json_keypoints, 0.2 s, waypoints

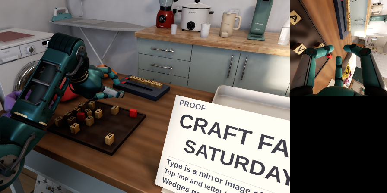R 506 6 100, 81 -23 -54, 26 -68 69, 33, tips 0 -24 152, 21 12 152, -22 12 152. Base. Camera 1 -355 406, 79 39 -47, 45 -89 2
{"arm": {"points": [409.3, 34.2, 164.9, 499.5, 24.2, 82.0, 513.4, -11.5, 118.2], "thumb": [0.0, -24.4, 152.4], "index": [21.3, 12.3, 152.3], "middle": [-21.6, 12.4, 152.2]}, "base": [0.0, 0.0, 0.000]}

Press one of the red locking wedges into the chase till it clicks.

{"arm": {"points": [398.4, 32.4, 159.0, 492.8, 30.1, 80.5, 514.8, 12.9, 125.0], "thumb": [0.0, -23.7, 152.5], "index": [21.2, 12.2, 152.2], "middle": [-21.4, 12.1, 152.2]}, "base": [0.2, 0.0, 0.000]}
